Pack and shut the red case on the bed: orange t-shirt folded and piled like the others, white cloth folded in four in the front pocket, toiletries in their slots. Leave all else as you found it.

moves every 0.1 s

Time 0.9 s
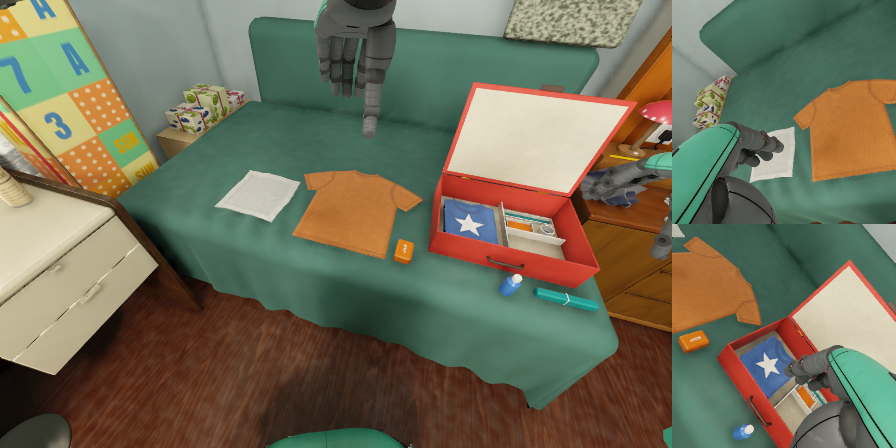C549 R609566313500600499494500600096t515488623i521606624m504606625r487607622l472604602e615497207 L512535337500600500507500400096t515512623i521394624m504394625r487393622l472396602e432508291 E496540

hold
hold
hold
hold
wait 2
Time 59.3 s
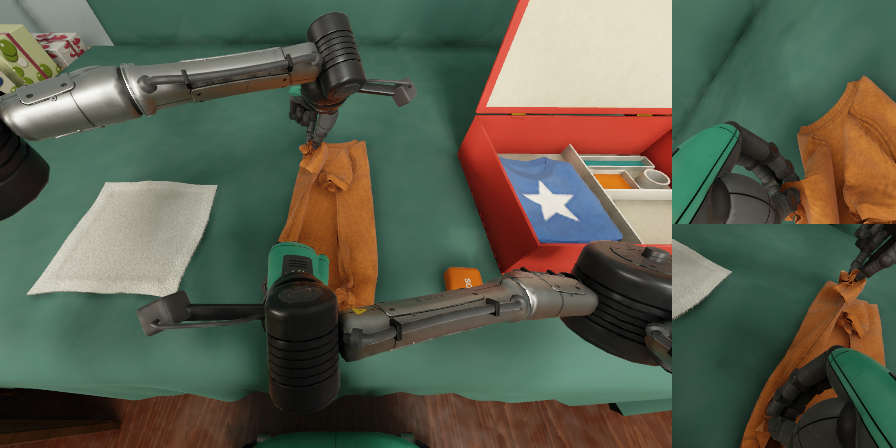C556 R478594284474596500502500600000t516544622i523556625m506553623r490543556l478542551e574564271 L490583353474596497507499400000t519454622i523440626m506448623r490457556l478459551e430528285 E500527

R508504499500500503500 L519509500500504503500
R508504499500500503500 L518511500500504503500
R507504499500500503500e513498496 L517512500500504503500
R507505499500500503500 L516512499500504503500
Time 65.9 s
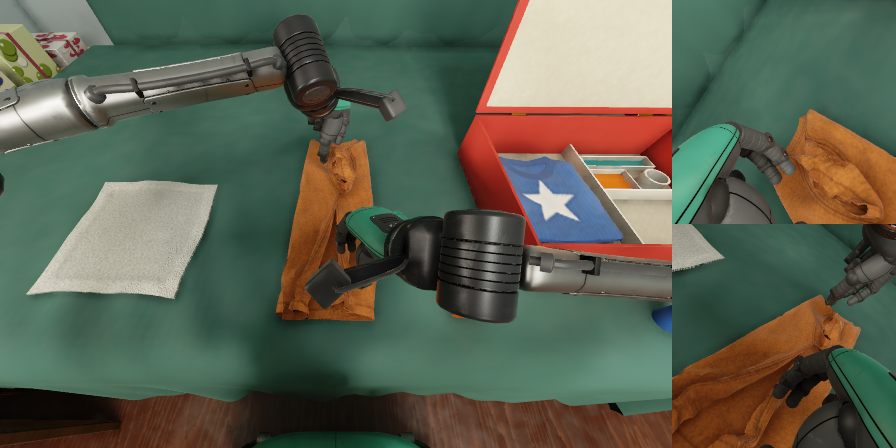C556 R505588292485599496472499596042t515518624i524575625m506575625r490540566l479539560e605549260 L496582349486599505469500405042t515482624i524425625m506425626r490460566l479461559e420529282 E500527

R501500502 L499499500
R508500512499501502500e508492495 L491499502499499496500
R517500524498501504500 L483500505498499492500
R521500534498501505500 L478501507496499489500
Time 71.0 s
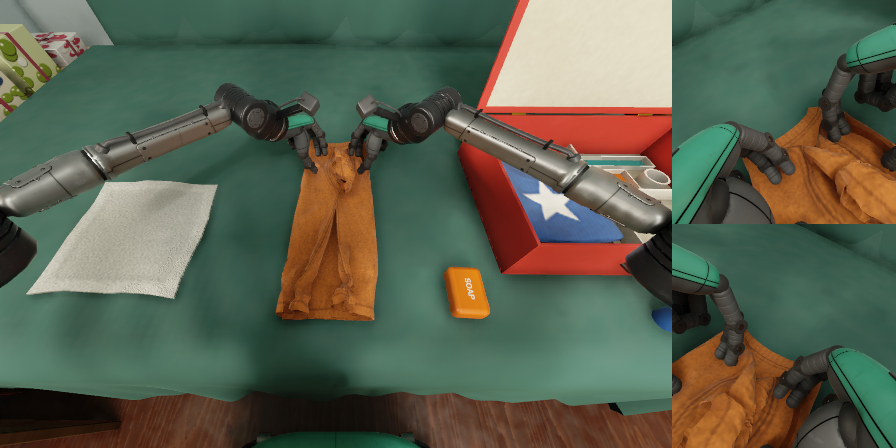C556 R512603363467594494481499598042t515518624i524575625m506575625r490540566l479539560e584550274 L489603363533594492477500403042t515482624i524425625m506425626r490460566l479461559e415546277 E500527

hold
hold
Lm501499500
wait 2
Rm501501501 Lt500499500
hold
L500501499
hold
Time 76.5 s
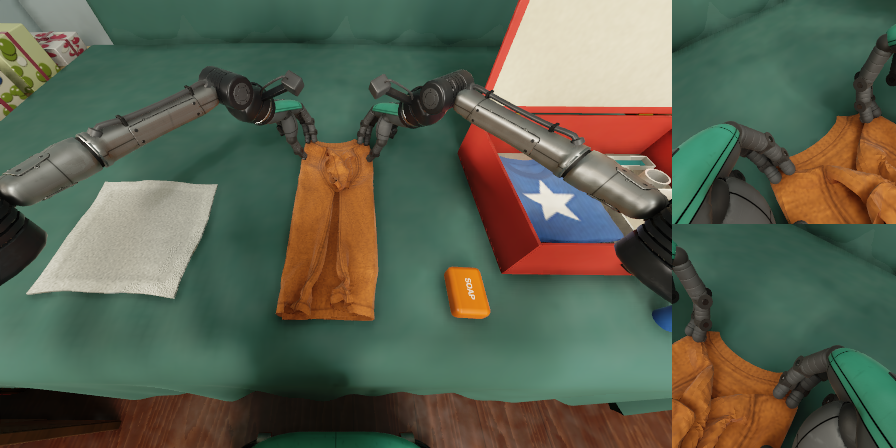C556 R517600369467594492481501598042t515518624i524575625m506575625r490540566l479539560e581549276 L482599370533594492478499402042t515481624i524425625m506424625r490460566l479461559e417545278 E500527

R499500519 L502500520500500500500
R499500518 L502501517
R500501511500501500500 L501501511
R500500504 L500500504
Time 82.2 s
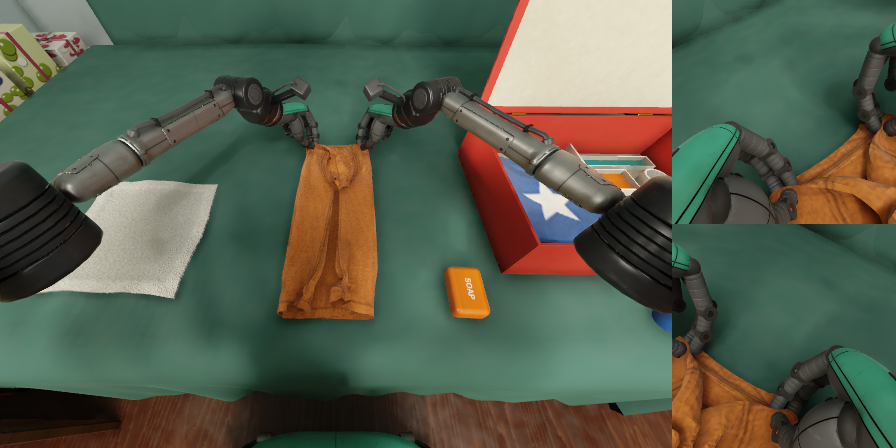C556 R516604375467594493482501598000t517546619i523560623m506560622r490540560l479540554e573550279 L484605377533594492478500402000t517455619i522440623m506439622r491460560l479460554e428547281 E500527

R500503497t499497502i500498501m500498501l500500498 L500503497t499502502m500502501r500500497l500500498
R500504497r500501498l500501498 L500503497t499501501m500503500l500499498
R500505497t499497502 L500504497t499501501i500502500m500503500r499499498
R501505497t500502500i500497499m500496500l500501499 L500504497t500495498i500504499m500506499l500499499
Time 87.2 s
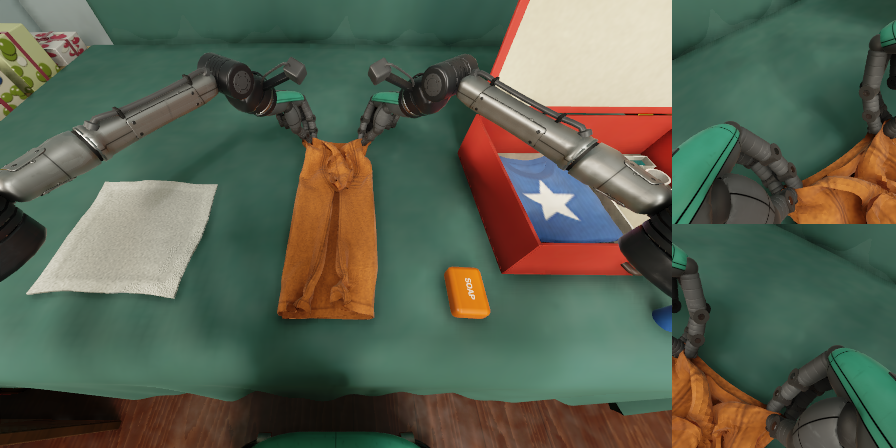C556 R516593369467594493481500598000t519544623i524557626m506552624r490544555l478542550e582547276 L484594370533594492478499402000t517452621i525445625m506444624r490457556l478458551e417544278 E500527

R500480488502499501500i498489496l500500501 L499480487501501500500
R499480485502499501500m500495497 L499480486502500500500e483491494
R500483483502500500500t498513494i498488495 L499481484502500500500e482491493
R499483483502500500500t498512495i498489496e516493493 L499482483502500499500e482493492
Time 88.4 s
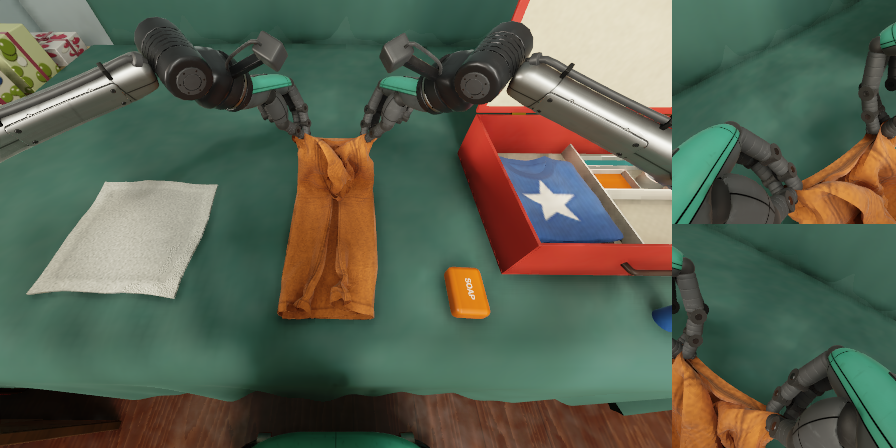C556 R515575348465594502481491598000t519544623i524557626m506552624r490544555l478542551e600544266 L483575349535594501478509403000t517452621i525445625m506444624r490457556l478458551e397538267 E500527

R500494484501500500500 L499495483501500500500
R499496486501500500500 L499496485501500500500
R499498491 L500498491501500500500
L500499497
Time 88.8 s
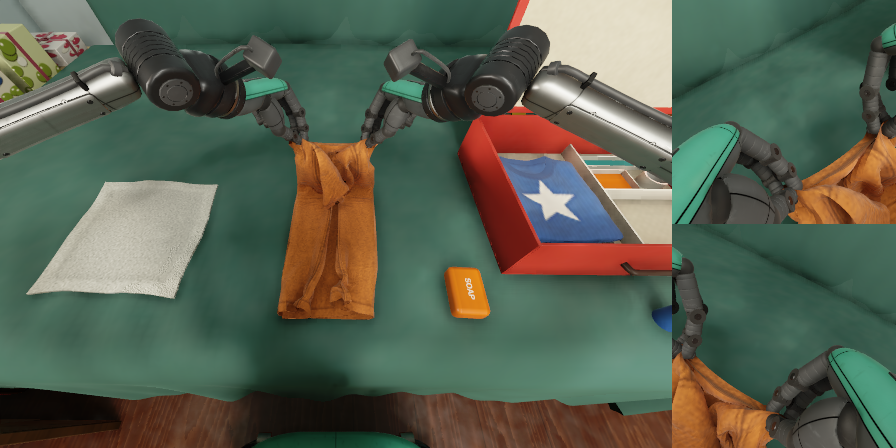C556 R515573343464593504481489597000t519544623i524557626m506552624r490544555l478542551e603544264 L482573343535594503478511403000t517452621i525445625m506444624r490457556l478458551e393538264 E500527

hold
hold
hold
hold
B496500500
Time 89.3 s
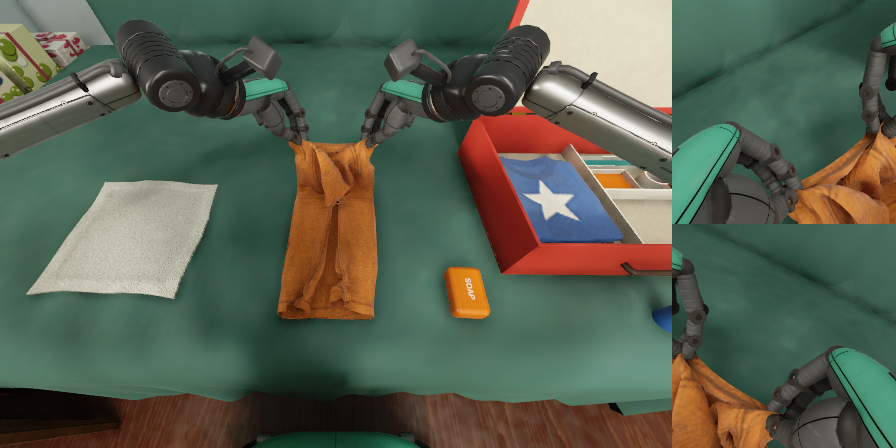C556 R514573343464593503481489597000t519544623i524557626m506552624r490544555l478542551e603544264 L483573343535594502478511403000t517452621i525445625m506444624r490457556l478458551e393538264 E500527

B485500500
B469500500
B457500500
B453500500
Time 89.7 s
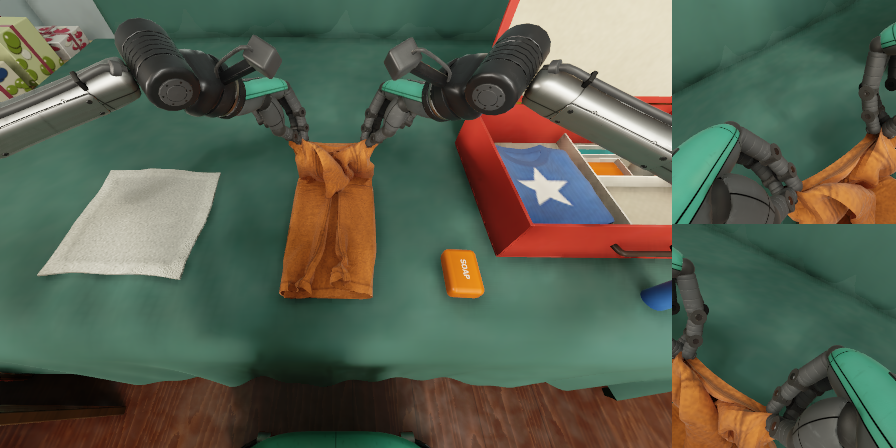C556 R514573342464593503480489598000t519544623i524557626m506552624r490544555l478542551e603543263 L483573343535594502478511403000t517452621i525445625m506444624r490457556l478458551e393538264 E500527

B461500500
B477500500
hold
hold
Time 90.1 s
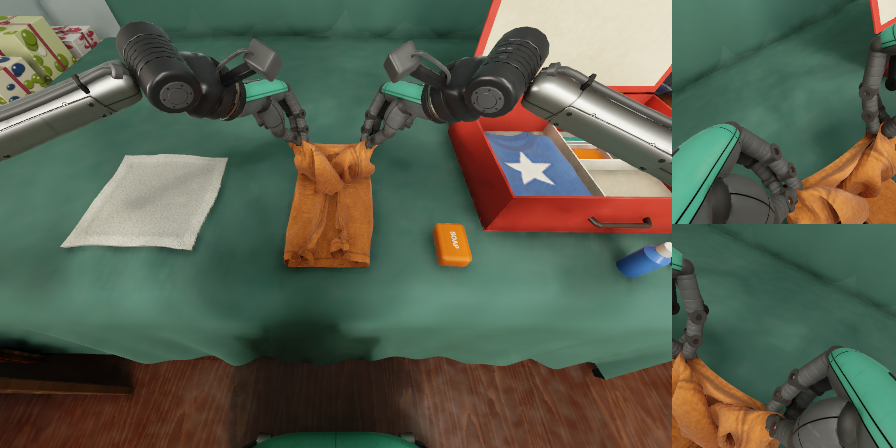C556 R514573343464593504481489597000t519544623i524557626m506552624r490544555l478542551e603544265 L483573343535594503478511403000t517452621i525445625m506444624r490457556l478458551e393538265 E500527

R501501502500500500500
R500498499
R500497498
hold
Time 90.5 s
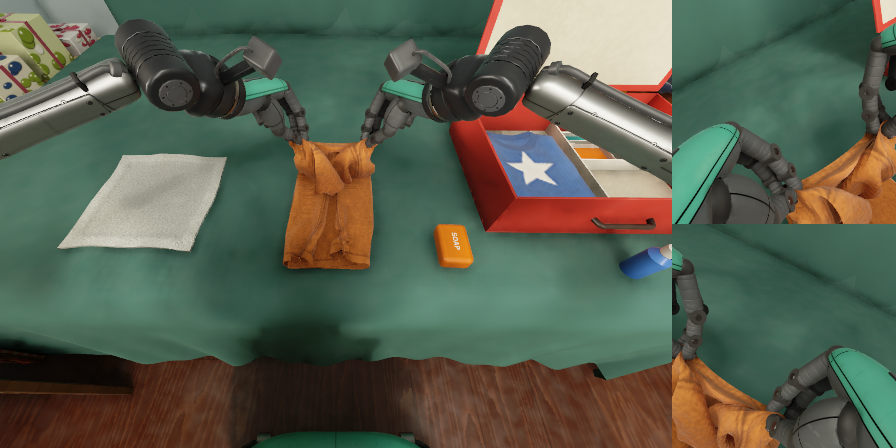C556 R515573343464593504481489597000t519544623i524557626m506552624r490544555l478542551e603544264 L483573343535594503478511403000t517452621i525445625m506444624r490457556l478458551e393538264 E500527

hold
hold
hold
R500501494501500500500 L499501494501500500500
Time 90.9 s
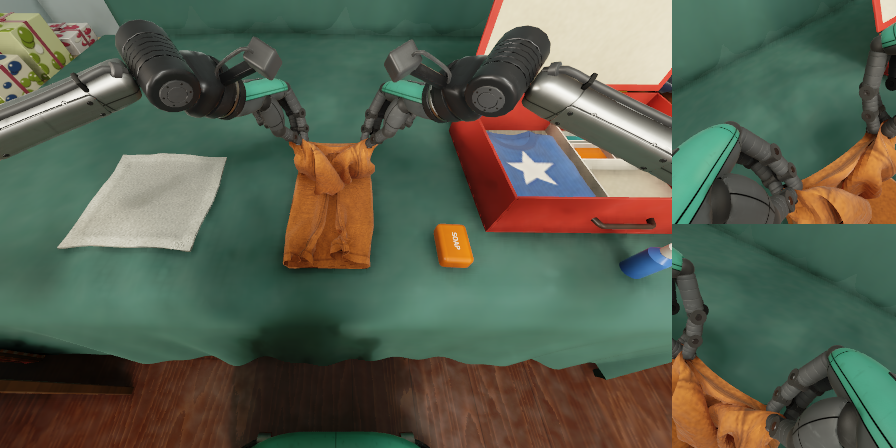C556 R515573343464593504481489597000t519544623i524557626m506552624r490544555l478542551e603544264 L483573343535594502478511403000t517452621i525445625m506444624r490457556l478458551e393538264 E500527

R499503489503500500500 L499503489503500499500
R499504486504500501500 L499504486504500499500
R499504485504500501500 L499504485504500499500
R499505484504500501500 L499505483504500499500
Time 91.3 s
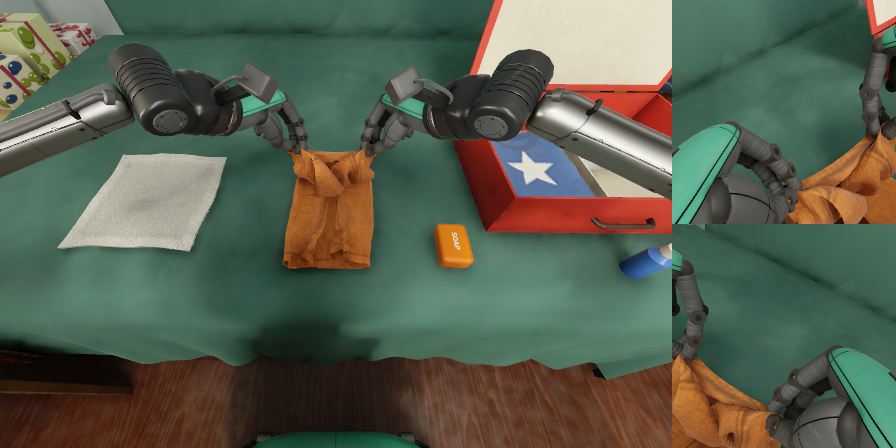C556 R514575338463593508481484597000t519544623i524557626m506552624r490544555l478542551e606545260 L482575338536593507478516404000t517452621i525445625m506444624r490457556l478458551e390539260 E500527

R499506483505500501500 L499506483505500498500
R499507482505500501500 L498507482505500498500
R499508482505500501500 L498508482505500499500
R499510482505501501500 L499510482505500499500
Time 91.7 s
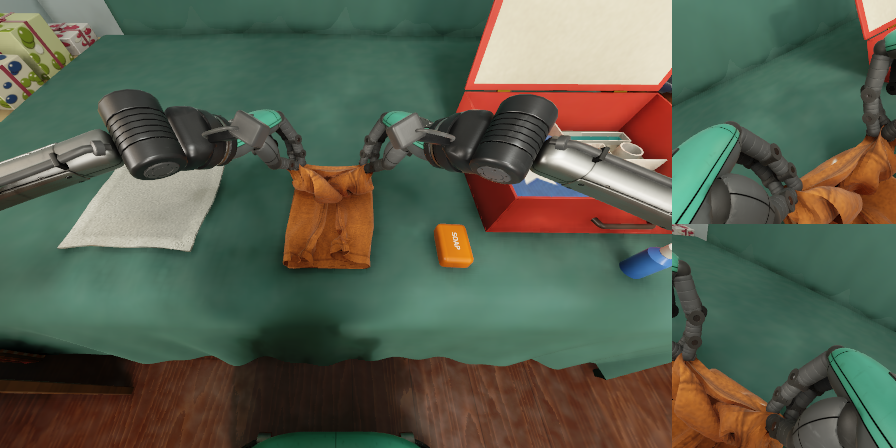C556 R514578331462591515481476595000t519544623i524557626m506552624r490544555l478542551e609547255 L482578331538591514478523405000t517452621i525445625m506444624r490457556l478458551e386541254 E500527

R499511482506500501500 L499511483506500499500
R500512483506500501500 L498512483506500499500
R499513483506500501500 L499513483506500498500
R499514483506500501500 L499514483506500498500
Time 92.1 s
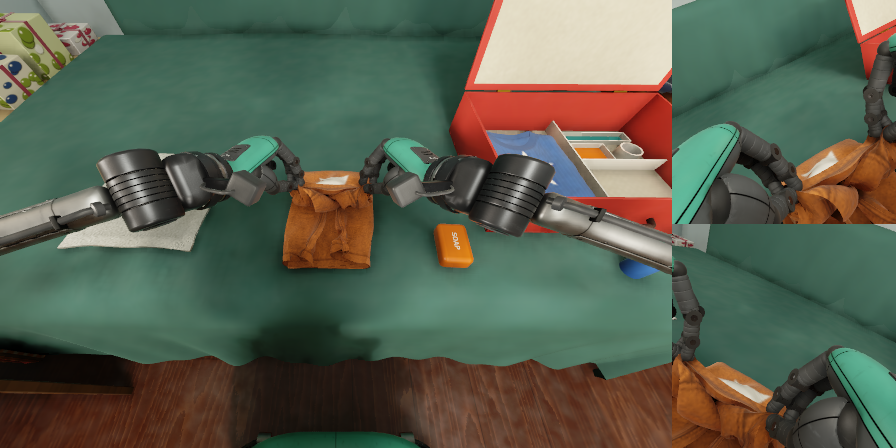C556 R513582325461589522482469593000t519544623i524557626m506552624r490544555l478542551e612551249 L481582325540589521479531407000t517452621i525445625m506444624r490457556l478458551e382544248 E500527

R499515483506500501500e505506487 L499514484506500499500
R500515485505500501500 L499514485505500499500
R499514486505500501500 L499514486505500499500
R499514487505500501500 L499514488505500499500
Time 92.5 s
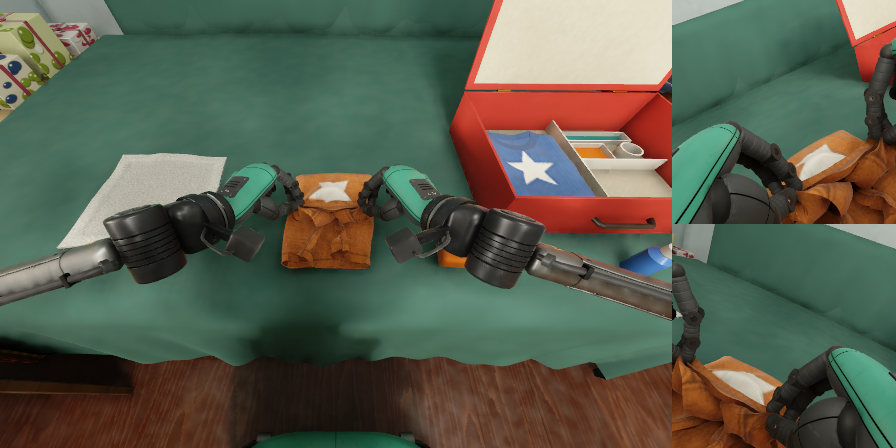C556 R513588318459587529483461590000t519544623i524557626m506552624r490544555l478542551e614554243 L481588319541587528479539410000t517452621i525445625m506444624r490457556l478458551e380548242 E500527

R499514488505500501500 L499514488505500499500t503477487
R500514489504500501500 L499513489504500499500
R500513490503500500500 L499513491504500499500
R500512492503500500500 L499512493503500499500e499504494
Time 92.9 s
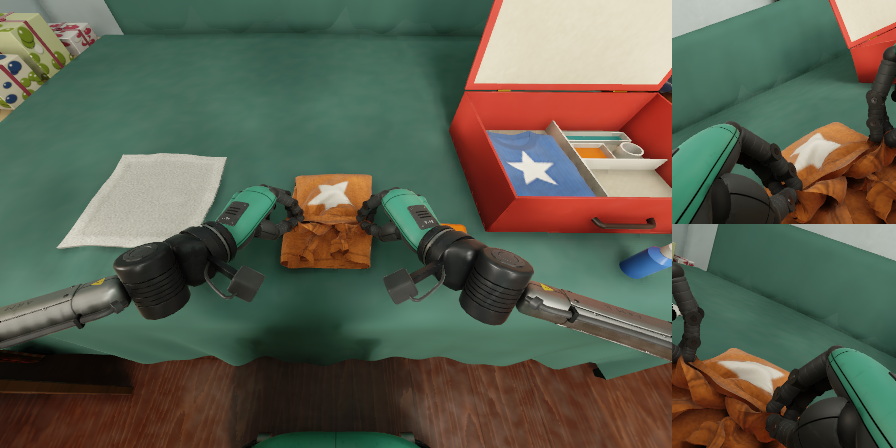C556 R513594313458584535483455588000t519544623i524557626m506552624r490544555l478542551e614557238 L481594314543584534480546413000t517452621i525445625m506444624r490457556l478458551e380551237 E500527

R500510493503500501500 L499510494503500499500e499503495
R500506496 L500506496
hold
hold
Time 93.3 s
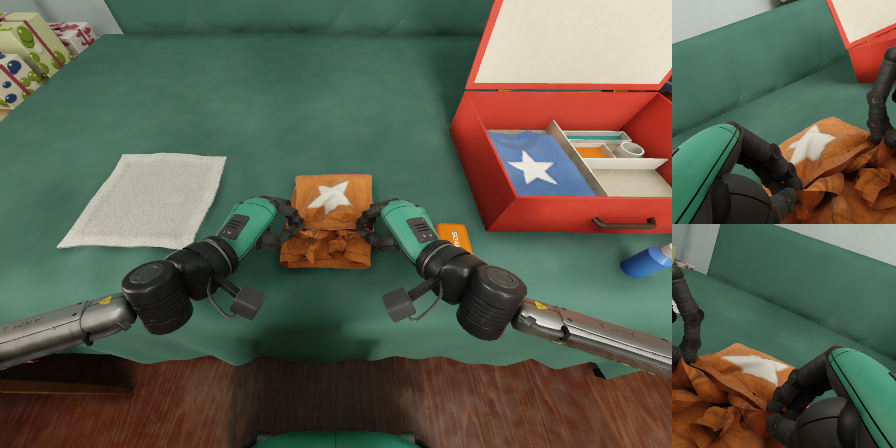C556 R512597311458582538484452586000t519544623i524557626m506552624r490544555l478542551e614559236 L481597312544582536480548415000t517452621i525445625m506444624r490457556l478458551e380552236 E500527

hold
hold
R500500498499500499500 L499500497499500500500
R500501495498500499500 L499501495498500501500
R500501493497500499500 L499501493497500501500
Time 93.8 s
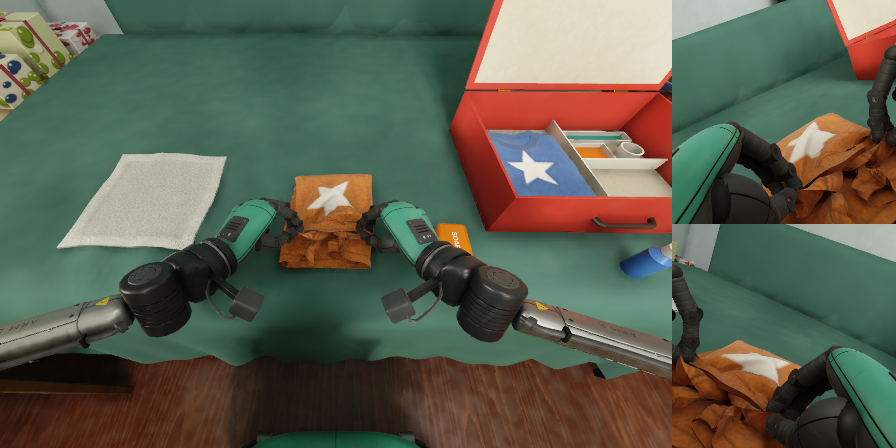C556 R512597310458584536483454587000t519544623i524557626m506552624r490544555l478542551e614559236 L480597310543583535480546414000t517452621i525445625m506444624r490457556l478458551e379551235 E500527

R500501493496500499500 L500501493496500501500
R500501493496500499500 L499501492496500501500
R500502493496500499500 L499501493496500501500
R500502493497500500500 L499501493496500501500
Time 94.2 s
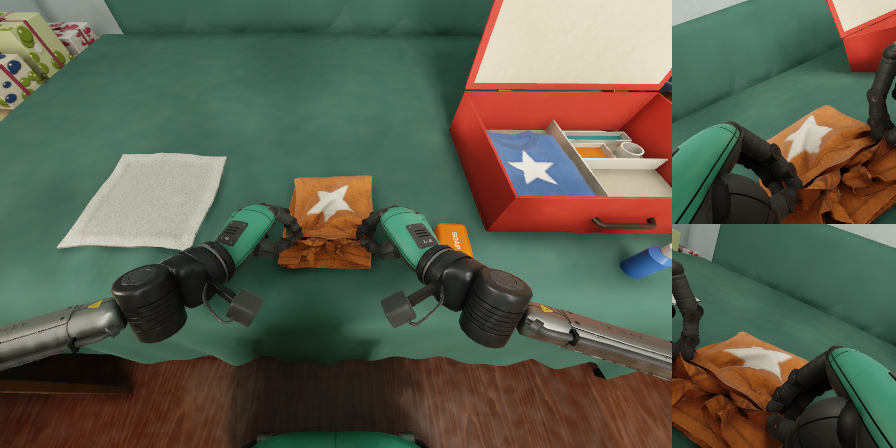C556 R512598307460586531483459590000t519544623i524557626m506552624r490544555l478542551e615558236 L480598307542586530479541411000t517452621i525445625m506444624r490457556l478458551e379550235 E500527

R500501494497500500500 L499501494
L499501496498500500500
hold
hold
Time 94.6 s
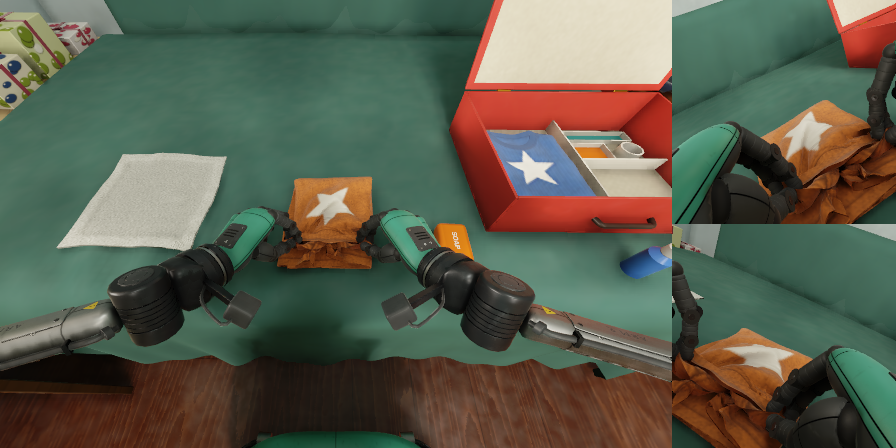C556 R512598306460587530483461590000t519544623i524557626m506552624r490544555l478542551e615558236 L480598306542587528479539410000t517452621i525445625m506444624r490457556l478458551e378549235 E500527

L500499500
hold
hold
hold
R501499500
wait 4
R500499499499500499500 L500500499499500501500
R500499498497500499500t498508497i499491497m500497499r500499502l501499501 L500500498497500501500t502483491i496512495m499512494r500500501l500500501
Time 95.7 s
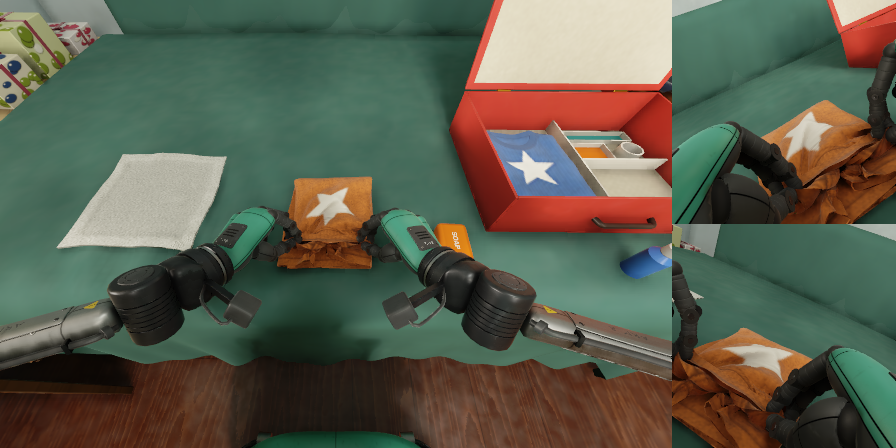C556 R513598306460587529482462591000t519544623i524557626m506552624r490544555l478542551e615557236 L480598306541587527479538410000t517452621i525445625m506444624r490457556l478458551e378549235 E500527

R500499498496500499500t497499499i499497498m500502500r500499503l501497503 L500499498496500501500t500498499i498504498m500504498r500503503l501501503
R500499498495500499500t496494501i500499499m501505501r500497508l501498505 L499499498495500501500t499511503i499497500m501498500r500502505l501502507
R500499498495500499500t496488501i499505499m501510501r500498505l501498507 L499499498495500501500t499516504i500493501m501494501r500501508
R501499497495499499500t497491502i500503500m501506501 L499499498495500501500t498515504i500496501m501496501r500500506
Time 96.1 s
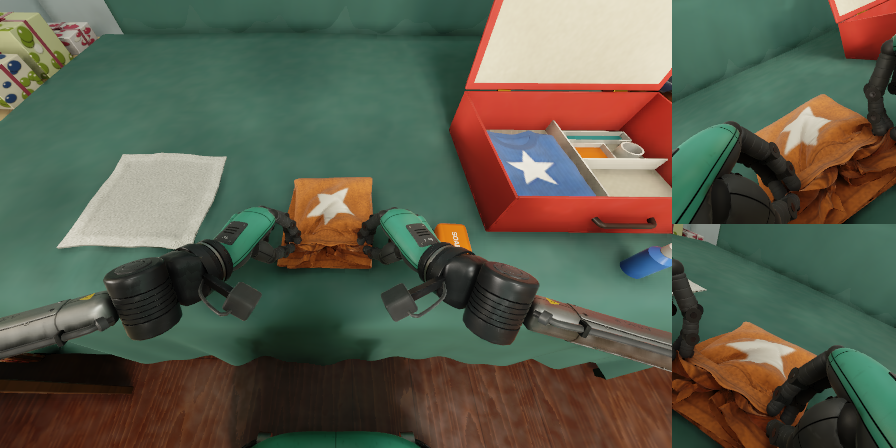C556 R513598305461589524482467593001t516540623i524556625m506556625r490541561l479540555e615556238 L480598305540589522479533408000t516458622i524443625m506443624r490460561l479460556e378548236 E500527

R501499497495499499500t499491500i500507500m500507500r500500502 L500499498495500501500t499511502i500494501m500494501r500500504l500500502
R500499498494500499500t500497500i500503500m500502500 L500499498494500502500t500503500i500498500m500498500
R500499498494500499500t500495500i500505500m500504500r500500502l500500501e500494506 L500499498494500502500t500503499i500496499m500496500
R501499498495500499500t500498500i500502500m500502500r500500502 L500499497495501501500t500500499i500499500m500499500
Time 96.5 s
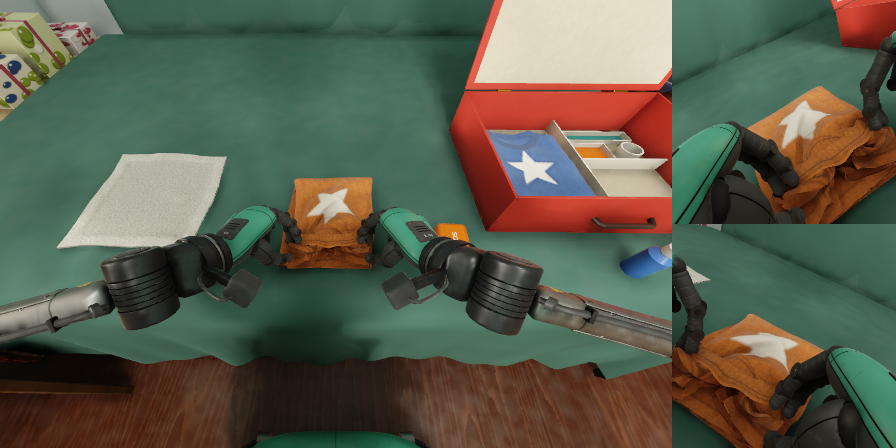C556 R513598303462591516481476595018t515530624i524563625m507564625r490541564l479539559e615555240 L479598304538591514478524405018t515470624i524437625m507437625r490460566l479460559e379547238 E500527

R501499498495500499500t500495500i500505500m500505500 L499500497495501501500t500504500i500495500m500495500
R500500497495500499500t500498500i500502500m500502500 L499500498495500501500t500503500i500497500m500497500
R500500498495500499500t500495500i500505500m500505500 L499499499496500501500t500505500i500495500m500495500
R500500499496500499500 L500500499496500501500t500504500
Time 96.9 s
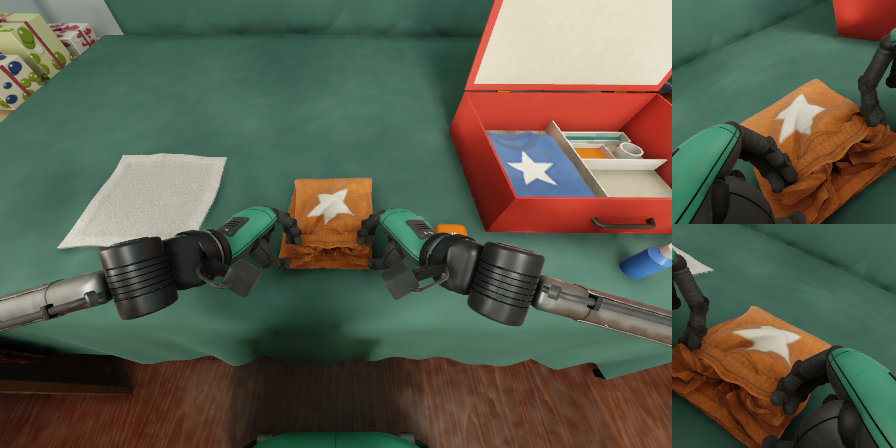C556 R513598302464593509481483597027t515526624i524568625m507568625r490541565l479539560e615553241 L479598303537593508477517404027t515474624i524432625m507432625r490460566l479460559e379546239 E500527

hold
hold
hold
R500499499
hold
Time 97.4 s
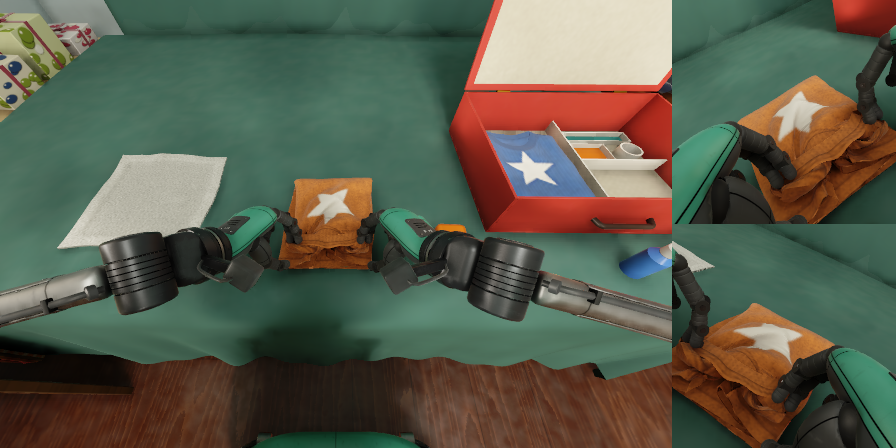C556 R513598302464593507481485597032t514523624i524570625m507571625r490541566l479539560e615553242 L479599303536593506477515404031t515477624i524430626m507430625r490460566l479460559e379546240 E500527

R500500500498500500500 L500500499499500500500
R500501500496500500500 L500501499496500501500
R500502499494500499500 L500501499494500502500
R499502498493501499500 L500502499493500502500
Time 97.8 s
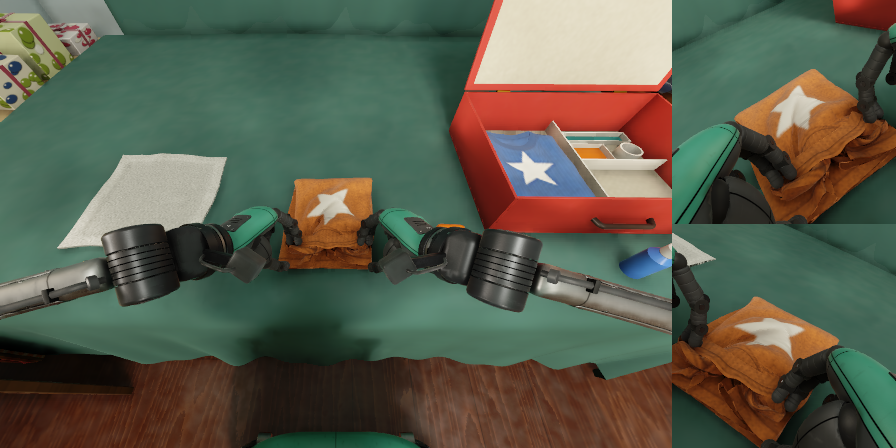C556 R513599302465593503481490598032t514523624i524570625m507571625r490541566l479539560e614553243 L479599303535594501477510403032t515477624i524430626m507430625r490460566l479460559e379546241 E500527

R499502498493501499500 L500502498493500501500
R499502497493500499500 L501501497493500501500
R500501497493500499500 L500501496494500502500e502496507
R500501496494500499500 L500500496494500502500
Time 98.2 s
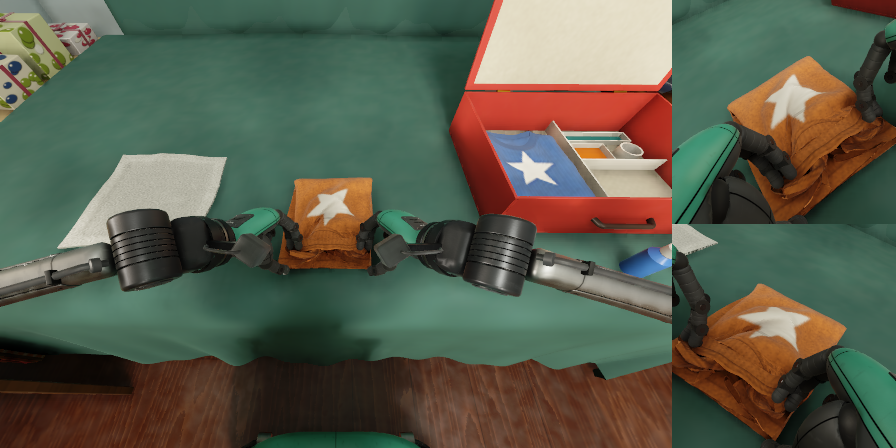C556 R513600300466594493481500598032t514523624i524570625m507571625r490541566l479539560e613553245 L479600301533594492477500403032t515477624i524430626m507430625r490460566l479460559e380545243 E500527

R500500495495500499500 L500500495495500501500
R499500495495500499500 L500500495495500501500
R499500495495500499500 L500501495495500501500
R500501495496500499500m499499500 L500501495496500501500
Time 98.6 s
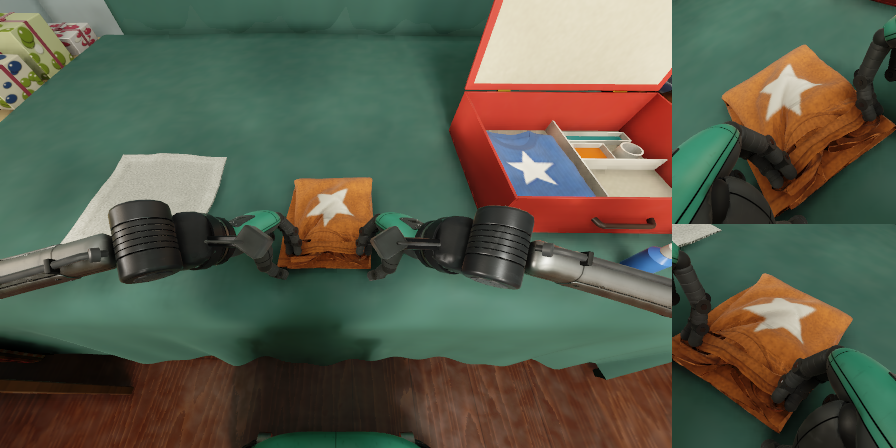C556 R513600298467593486481508598032t514523624i524570625m507571625r490541566l479539560e613553247 L479600299532594485477492403032t515477624i524430626m507430625r490460566l479460559e381544245 E500527

R500501494496500499500 L500500494496500501500
R500500494497500499500 L500500494497500501500
R500500494497500499500 L500500494497500501500
R500500494 L500501494
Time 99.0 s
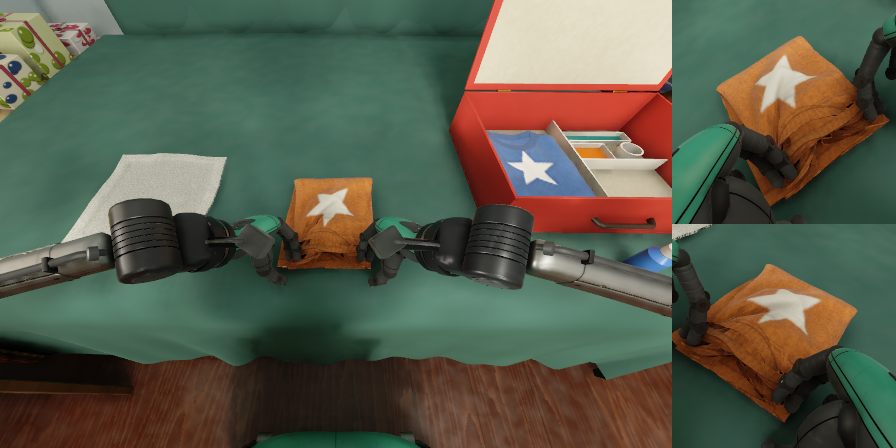C556 R513600296469593482482513597032t514523624i524570625m506570625r490541566l479539560e612553247 L479600296530593481478488403032t515477624i524430626m507430625r490460566l479460559e381544245 E500527

R500500494498499500500 L500500494498500500500
R500500494 L499500494
R500500495499500500500 L499500494
R501500495 L500500494m499500500
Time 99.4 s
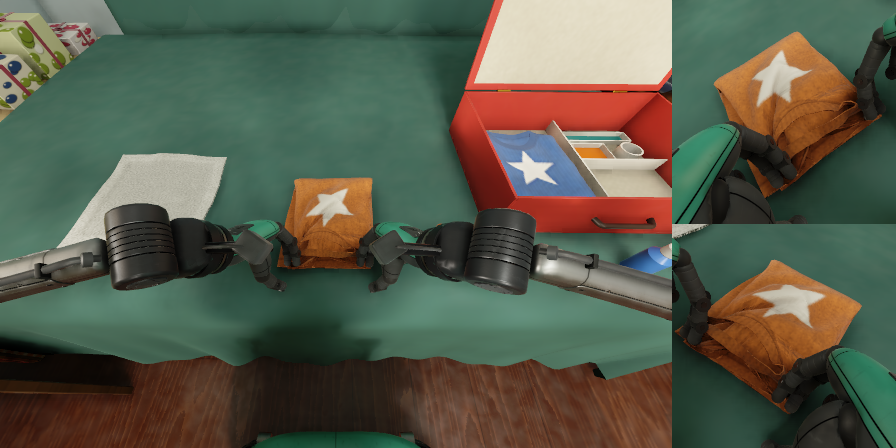C556 R513600293469593480481515597032t514523624i524570625m506570625r490541566l479539560e613553246 L479600294530593479478486404032t515477624i524430626m507430625r490460566l479460559e380544244 E500527

R501500496
hold
hold
Lm501500500
R500499500t501497500i500503500m501504500 L500499500t500503500i500497500m501497500
